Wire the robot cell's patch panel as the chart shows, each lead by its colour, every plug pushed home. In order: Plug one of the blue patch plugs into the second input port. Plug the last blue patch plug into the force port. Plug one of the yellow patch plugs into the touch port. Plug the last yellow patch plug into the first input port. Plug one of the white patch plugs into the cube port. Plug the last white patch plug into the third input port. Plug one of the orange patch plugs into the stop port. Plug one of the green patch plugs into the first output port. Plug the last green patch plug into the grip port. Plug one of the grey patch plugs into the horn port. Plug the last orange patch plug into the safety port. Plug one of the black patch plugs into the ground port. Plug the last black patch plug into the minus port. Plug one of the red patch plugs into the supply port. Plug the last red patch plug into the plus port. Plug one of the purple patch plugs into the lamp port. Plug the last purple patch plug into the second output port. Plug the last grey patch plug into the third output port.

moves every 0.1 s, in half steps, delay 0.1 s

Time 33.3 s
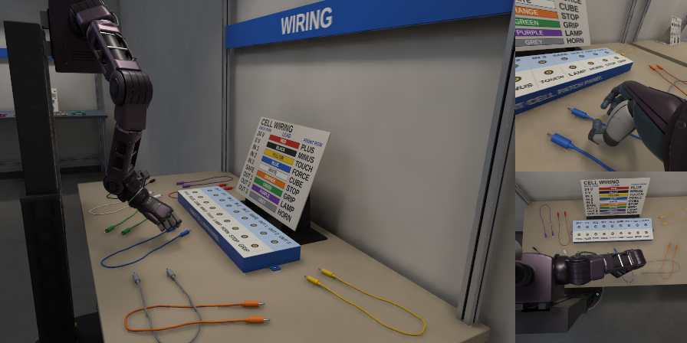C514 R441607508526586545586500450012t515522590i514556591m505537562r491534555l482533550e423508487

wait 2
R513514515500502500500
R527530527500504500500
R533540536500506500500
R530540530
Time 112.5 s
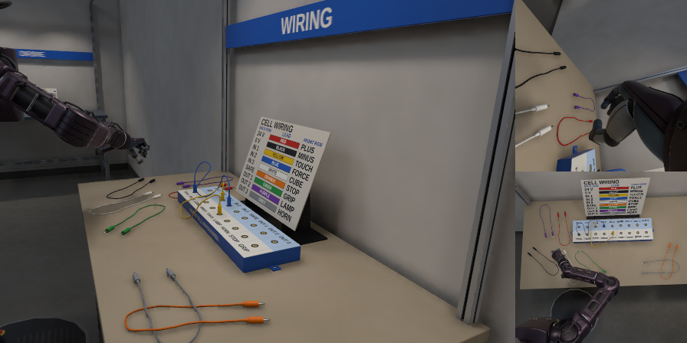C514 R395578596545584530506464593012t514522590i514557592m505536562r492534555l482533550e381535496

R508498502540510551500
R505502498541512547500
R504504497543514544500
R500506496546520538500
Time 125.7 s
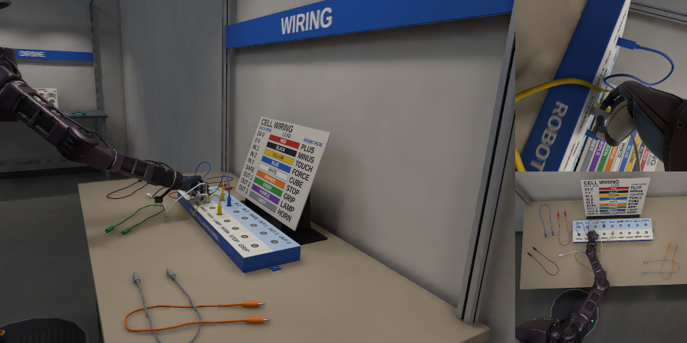C514 R460603561584548474529499596002t513529589i516548591m505538552r491536547l482535543e375548509

Rt503512494i502487492
Rt500504498i500495498
R493494501t499499500i500501500
R481486506t498497500i499503500
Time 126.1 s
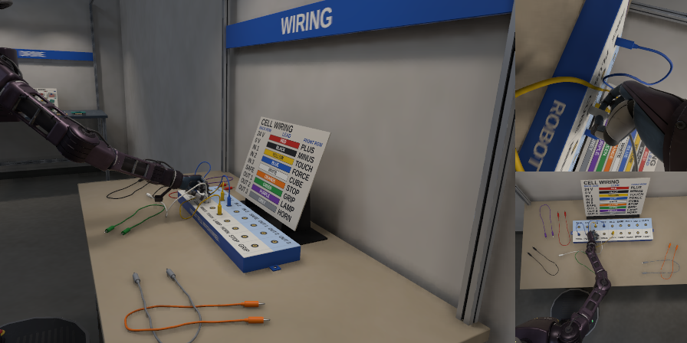C514 R460602561584548474529500596004t514527590i515549592m505538552r491536547l482535543e376547508

R468472511t499495500i500505499
R458452513t499493501i499508500m500499504r500499503l500499503
R458438513t500496500i499506500m500498506
R461426512t501499500m500499507r500498506l500498505
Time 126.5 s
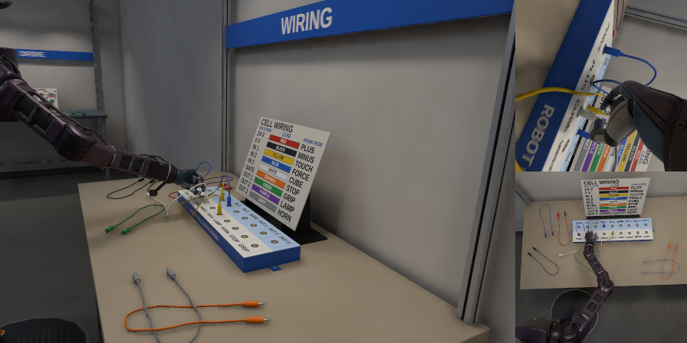C514 R453594563584547474529500596013t513521590i515556591m505537556r492535549l482534545e376544501

R465426512m500500505r500500504l500500503
R477446506m500500504r500500503l500500503
Rr500500502
Rt500500501m500500502
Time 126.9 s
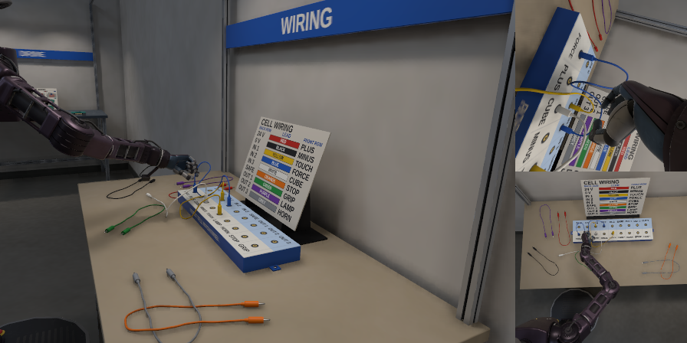C514 R449584564584547474529500596012t514522590i514557591m505536561r492535553l481534548e378540497

R499500502r500500502l501500501
hold
Rr500500501
Rr500499501l500499501
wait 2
R488490507510502512500
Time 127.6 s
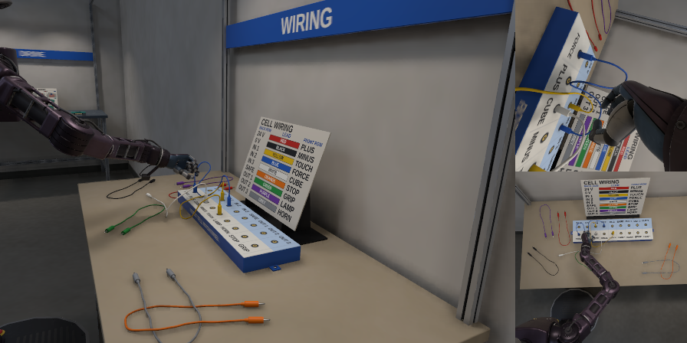C514 R449584564584547474529500596013t514522591i514557591m505536562r492534556l482533550e378540497

R473482514519506525500e510478489
R457476523527510536500
R443480530531512542500
R430488542532512547500
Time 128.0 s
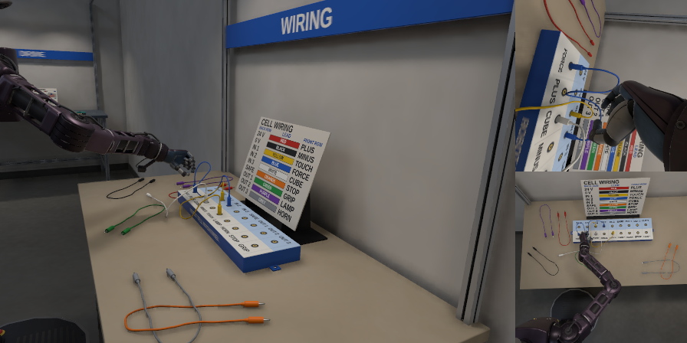C514 R442582568571567479535492593013t514522591i514557591m505536562r492534556l482533550e379537495

R424494545532514549500
R423502547532516549500
R427510544532518549500
R433516541532518549500
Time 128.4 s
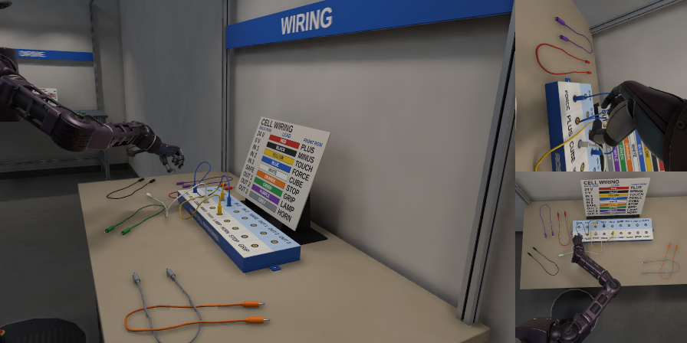C514 R427583577545589490548486587013t514522591i514557591m505536562r492534556l482533550e379538497

R439518537532518549500
R444518537533518550500
R447518536533518550500e491514505
R447520534534516553500
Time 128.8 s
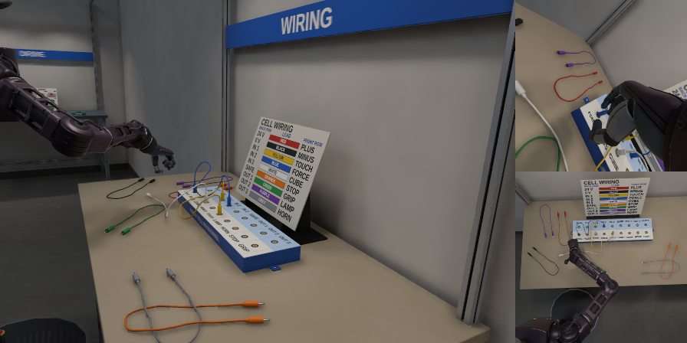C514 R415587584513599507563487577013t514522591i514557591m505536562r492534556l482533550e377542498

R448524532533514550500
R451538532532514549500
R453552528529514545500
R460562523525512539500
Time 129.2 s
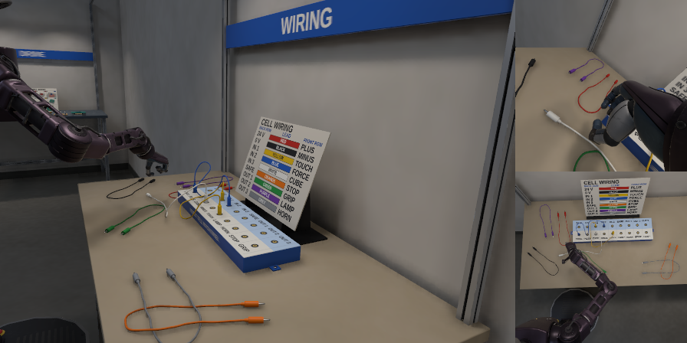C514 R405593591482595527573494568013t514522591i514557591m505536562r492534556l482533550e374547499

R468566515521510530500
R477560511516508521500
R481550506511506514500
R489530504505504507500
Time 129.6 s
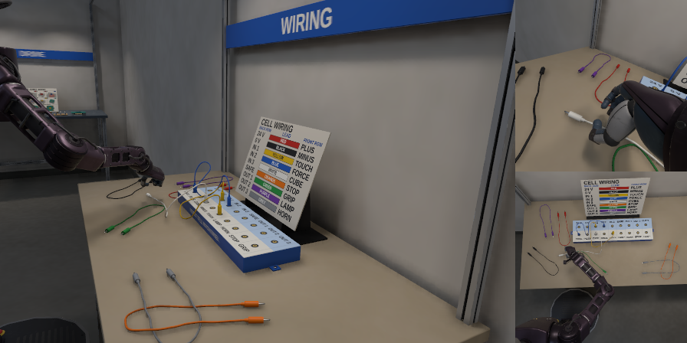C514 R400605594469587539577499564013t514522591i514557591m505536562r492534556l482533550e370552501

R495514502
hold
R497500501500500500500
hold
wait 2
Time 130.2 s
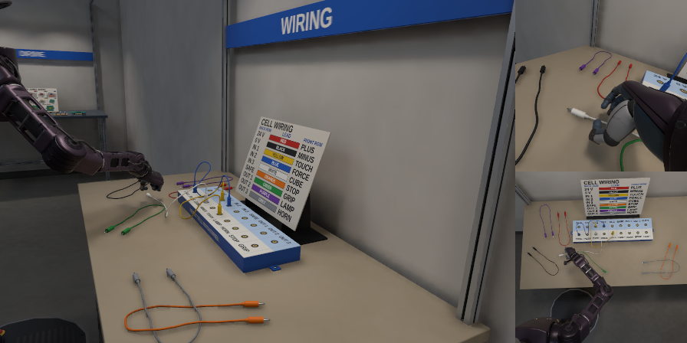C514 R399607594468586540578500563013t514522591i514557591m505536562r492534556l482533550e369553502

R490512520
R483526539
R478538549
R482540545499500502500
R487538531
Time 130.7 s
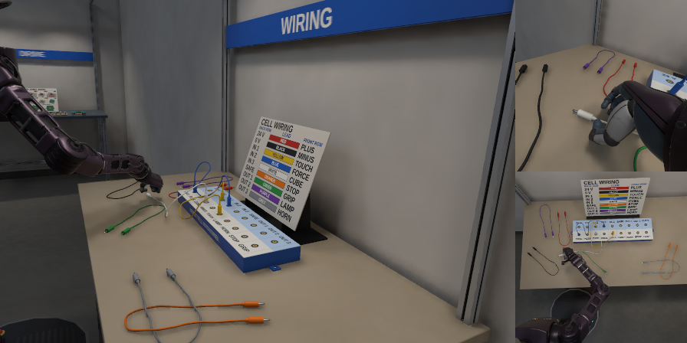C514 R397612600468586540578500563013t514522591i514557591m505536562r492534556l482533550e367557510

R490532520500500500500
R493526510
R493522505
R496514503
